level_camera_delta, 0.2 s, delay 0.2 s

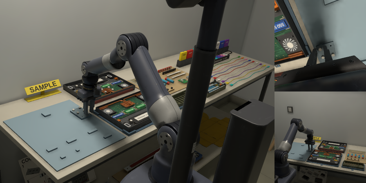R -155 775 1321, 0 100 1, -69 0 -72, 24. Base. Camera 809, 5 44 90, 99 -10 0

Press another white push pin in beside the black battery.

R500503500500500500482 B500500500
